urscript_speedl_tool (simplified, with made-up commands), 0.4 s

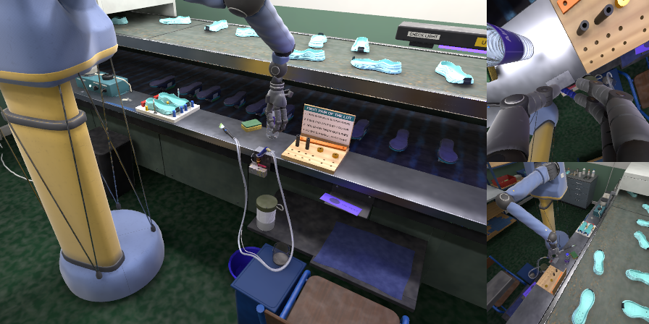R 146 679 1321, 0 100 -3, 43 -3 -90, 26, tips 0 -25 176, 15 23 178, -15 24 178. Base. Camera 1562, 0 55 83, 100 -1 0

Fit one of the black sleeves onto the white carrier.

speedl(in_tool([0.241, 0.115, 0.017, 0.00, -0.04, 0.77]), a=5)
rq_move(211)
set_thumb([0.000, 0.000, 0.000])
set_index([0.000, 0.000, 0.000])
set_middle([0.000, 0.000, 0.000])
set_base([0.000, 0.000, 0.000])
